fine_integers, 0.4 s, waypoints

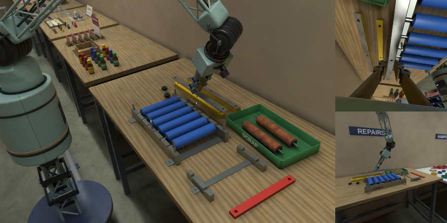R 672 -389 136, 1 57 -82, -100 0 -1, 23. Base. Camera 71 -1301 715, 37 76 -54, 86 -49 -10
67236,-38851,13560,-18702,18683,5828,2316,0,0,0

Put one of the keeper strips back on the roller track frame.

64285,-43143,14031,-18766,18703,5906,0,2,17,0
